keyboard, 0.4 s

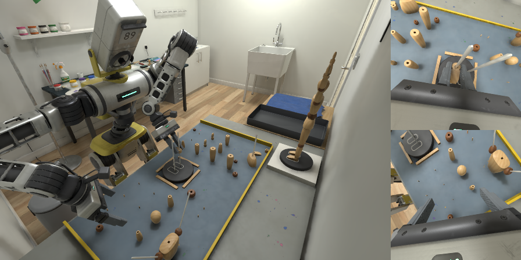R -246 501 348, 41 87 28, 57 0 -82, 110. L -81 515 633, 53 75 -40, -60 0 -80, 20. Base. Camera 643, -1 55 83, 100 2 0

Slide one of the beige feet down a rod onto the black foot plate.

L> f70 x2
